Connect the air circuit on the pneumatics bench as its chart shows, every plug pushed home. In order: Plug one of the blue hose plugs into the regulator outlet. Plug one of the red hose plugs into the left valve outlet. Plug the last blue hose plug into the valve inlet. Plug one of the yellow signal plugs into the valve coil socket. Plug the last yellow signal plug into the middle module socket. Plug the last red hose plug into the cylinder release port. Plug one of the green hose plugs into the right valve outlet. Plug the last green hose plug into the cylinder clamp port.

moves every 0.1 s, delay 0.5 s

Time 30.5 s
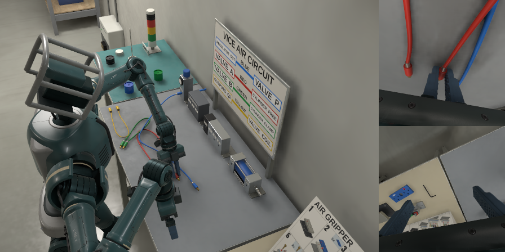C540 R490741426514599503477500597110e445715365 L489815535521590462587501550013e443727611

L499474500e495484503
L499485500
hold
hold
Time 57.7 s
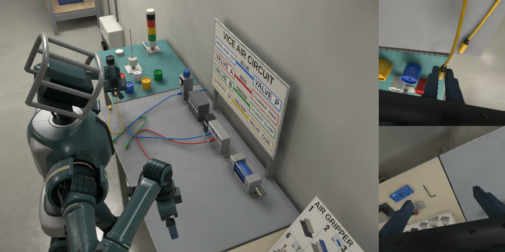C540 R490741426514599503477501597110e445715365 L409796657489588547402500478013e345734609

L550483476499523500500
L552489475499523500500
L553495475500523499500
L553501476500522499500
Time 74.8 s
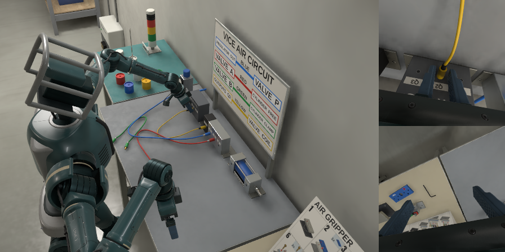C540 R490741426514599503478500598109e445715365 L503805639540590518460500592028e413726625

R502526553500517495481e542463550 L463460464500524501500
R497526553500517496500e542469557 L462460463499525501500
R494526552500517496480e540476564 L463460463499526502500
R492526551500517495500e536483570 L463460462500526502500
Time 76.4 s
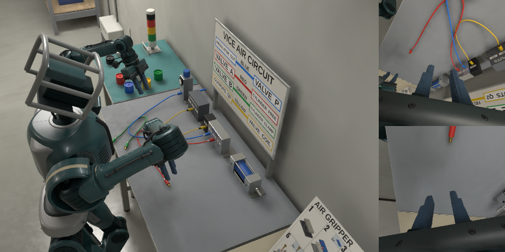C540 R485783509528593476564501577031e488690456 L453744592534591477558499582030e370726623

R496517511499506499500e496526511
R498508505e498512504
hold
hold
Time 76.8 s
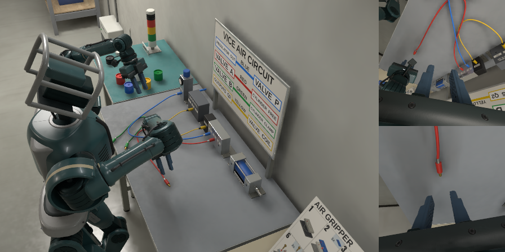C540 R480796525525591466580500560031e484706479 L452743591533591476560499580030e370726623

hold
R502511496500499499500e503511497
R504522493e504523495 Le499500500
R503526493499500499500e504528493
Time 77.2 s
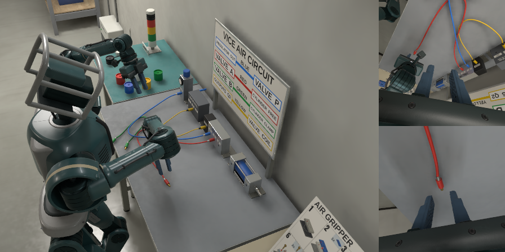C540 R478802529523590463584500554031e483718484 L452743591533591476560500580030e370726623

R502523496e502526494
R501518498e500521497
R501514499e499516499
R500508500e499509500
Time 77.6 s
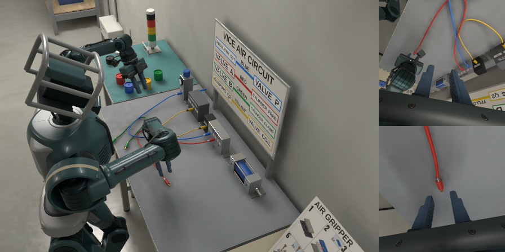C540 R479805528524590463584500555031e483720484 L452743591533591476560500580030e370726623

R500502500500499500500e500503500
hold
R500501500501500500470 L500500500
hold
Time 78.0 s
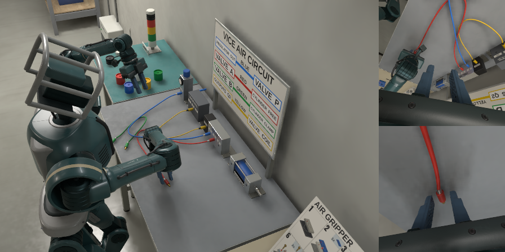C540 R480814527525589462584500555031e484731482 L453743591533591476560500580030e370726623

hold
hold
hold
hold
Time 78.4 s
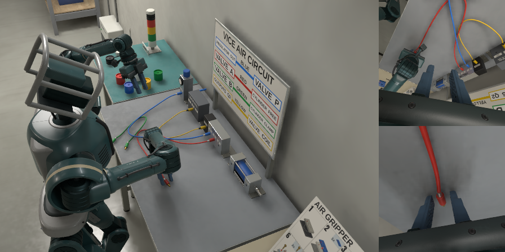C540 R480815527525589462583500555031e484733481 L452743591533591476560500580030e370726623

R501500501
R501493501
R500483500
R500473500
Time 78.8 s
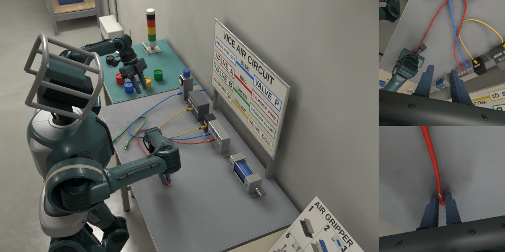C540 R479815526525589462584500555013e484733481 L452743591533591476560500580030e370726623

R500469500
R499469500
R499474499
R500484499499500500500
hold
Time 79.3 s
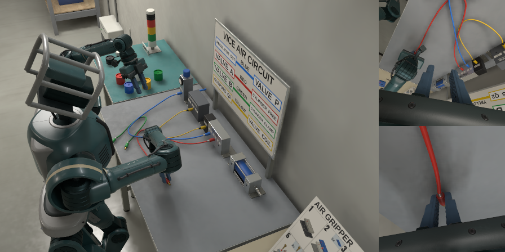C540 R479811527525589463584499555013e485731481 L452743591533591476560500580030e370726623

hold
hold
hold
R509492497500493500500
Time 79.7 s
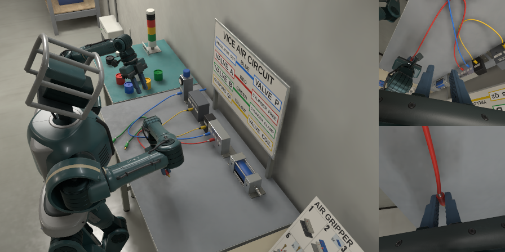C540 R479799527525589463584499555013e487723479 L452743591533591476560500580030e370726623

R520482493500486500500
R528474489500480500500
R533471487500476500500
R538471485500473500500
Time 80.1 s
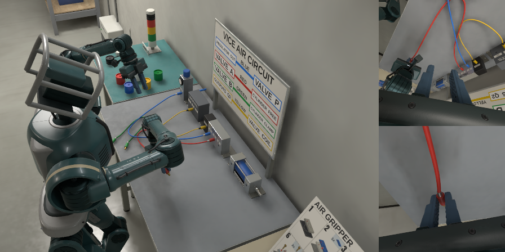C540 R479797526525589462584500555013e487723479 L452743591533591476560500580030e370726623

R543474483500472500500
R546481482500471500500
R548489482499470500500
R548499482499470500500
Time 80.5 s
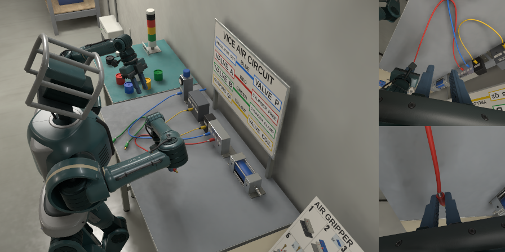C540 R489789523533589469569499573013e490716473 L452743591533591476560500580030e370726623

R548506483500472500500
R547514483500474500500
R546518483500476500500
R544523483500478500500
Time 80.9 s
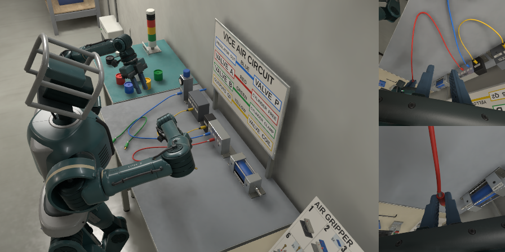C540 R508780516543589486533499595013e494707455 L452743591533591476560500580030e370726623

R542524484500481500500
R536524485500484500500
R530523488500488500500
R524520491500492500500
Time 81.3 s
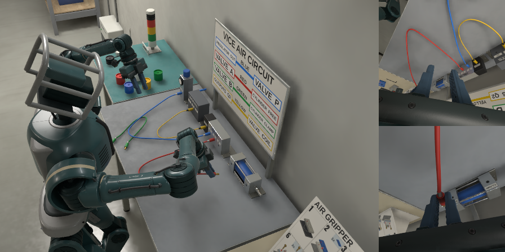C540 R529783509545589504492500600013e497708437 L452743591533591476560500580030e370726623

R518515493500494500500
R509508496
hold
R500500500
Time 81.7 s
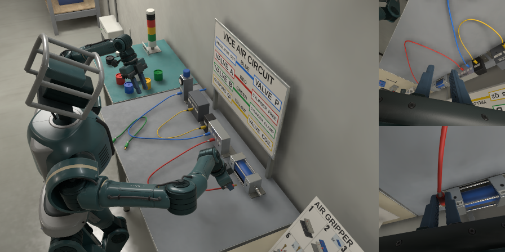C540 R546793502543589515467500594013e497716428 L452743591533591476560500580030e370726623

hold
hold
hold
hold
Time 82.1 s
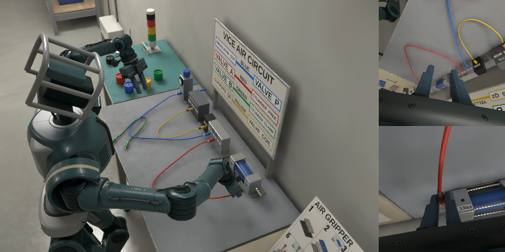C540 R552799499542589518460500592013e497721427 L452743591533591476560500580030e370726623

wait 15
R500504507500499500500
R501507514
R502510519
R502510520500500499500
R502510519
R504508517
R505506513
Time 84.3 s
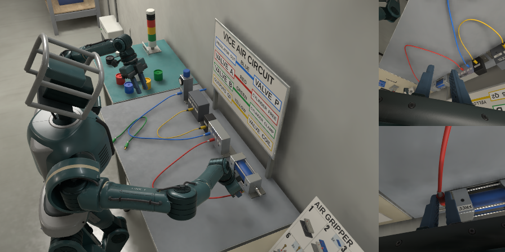C540 R552799500542589519460500592013e497721428 L452743591533591476560500580030e370726623

R506503508
R505501503
R502500501
hold
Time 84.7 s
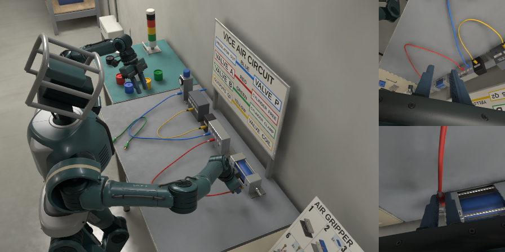C540 R553804509542589518460500591013e498725436 L452743591533591476560500580030e370726623

hold
hold
hold
hold
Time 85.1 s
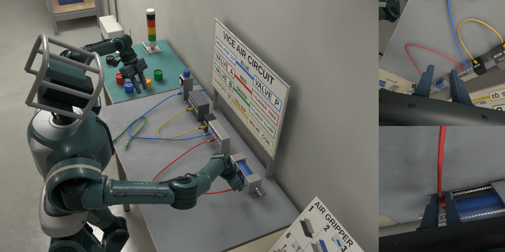C540 R555805513542589519460500591013e498727441 L452743591533591476560500580030e370726623

R502500500
R504501500
R504501502
R505500502
R506499502
R508500503
R512500504
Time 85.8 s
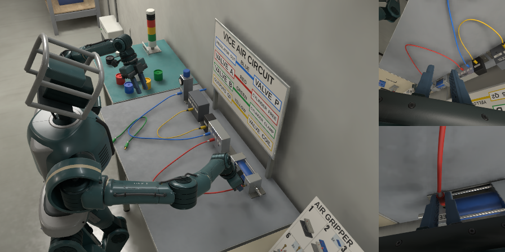C540 R555805513542589519460500591013e498727441 L452743591533591476560500580030e370726623

R514500505
R515501505501500499500
R518501506
hold
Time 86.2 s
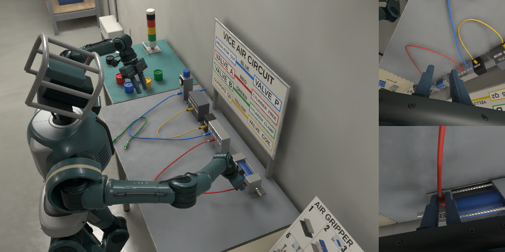C540 R557805513542589519459500591013e498728443 L452743591533591476560500580030e370726623

hold
R510499503
R506499501
R503499500
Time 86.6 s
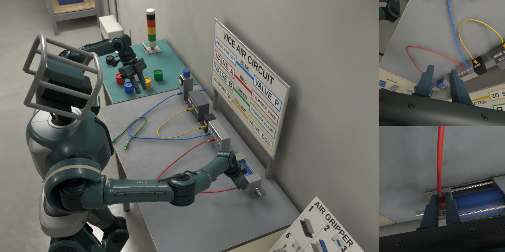C540 R559805514540590518460500591013e497730446 L452743590533591476560499580030e370726623

R501499499
R500499499
hold
hold
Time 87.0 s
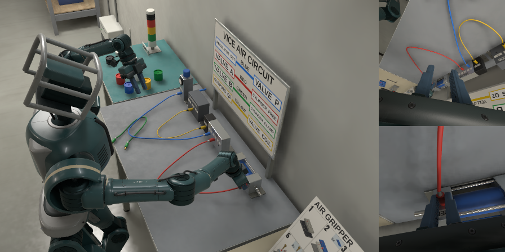C540 R560806515540590518460500591013e497730447 L452743590533591476560499580030e370726623

R500499500500500499511
hold
hold
hold
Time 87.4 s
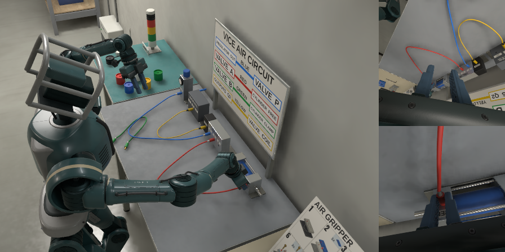C540 R560806515541589519459499591013e498730445 L453743591533591476560500580030e370726623

R499498499500500500506 L499502500500501500500
R493487496 L495514498500508500500
R486474493e502476483 L489529497500517500500
R478464486500501501500 L484542496500525500500e482511492
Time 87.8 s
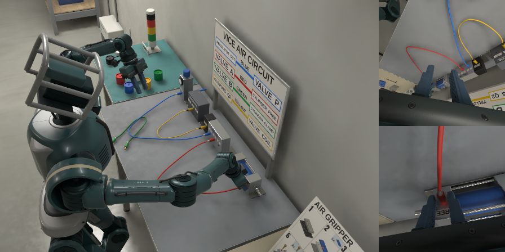C540 R560805514542589519459500591024e497729445 L452743591533591476560500580030e370726623

R472462477499501502500 L482550495500529499500e481510491
R468466466498502504500 L480555494499532499500e484508492
R466471458498503505500 L479557493499533500500e490502496
R465474455498503506500 L479557494500533499500e496500498
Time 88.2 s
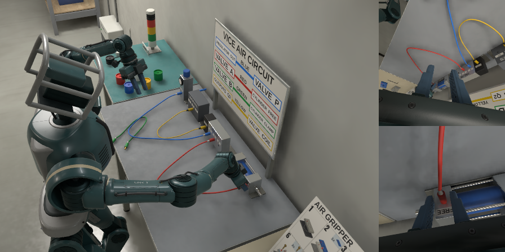C540 R558803514542589519459500591030e498728443 L452745590532591474564500577030e369727623

R465474454498503506500 L479556494500531499500
R465474454498503506500 L481551495500526500500
R464475453498503506500 L483546496500521500500
R465475454498503505500 L487536497501515500500
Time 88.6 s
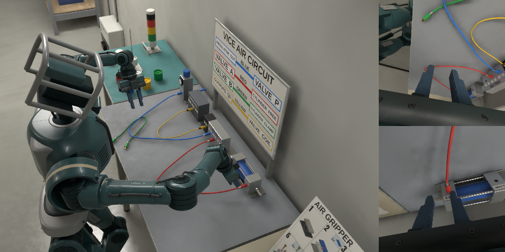C540 R548788504541590517461500592030e497714429 L444766588519591462590500544030e361731619

R465475454498503506500 L490527498501510500500
R465474454498503506500 L495514499
R465474454498503506500 L499504500
R465474454497503506500 L500500500
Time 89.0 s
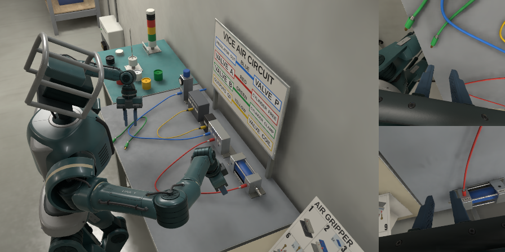C540 R533776485535593513465499594030e490705408 L435790585500590456600500501030e362729620

R465475454497503506500
R465475454498503506500
R466475455498503506500
R469477459498502505500
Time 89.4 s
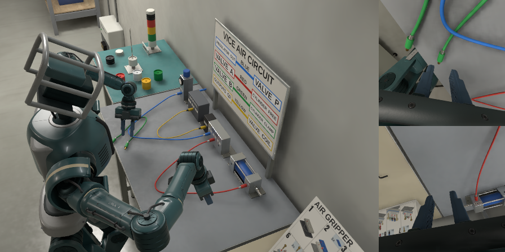C540 R519765465529595510470499595030e477703388 L431801584493590457599500484030e365727622

R473480464499502505500
R478484471499502504500
R483488477499501503500
R491493487
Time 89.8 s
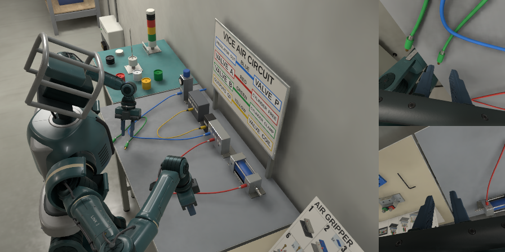C540 R504754445522597506474500597030e460708373 L431802584493590457599500485030e365727622

hold
R500500500499500501500
R500500500
L500502499
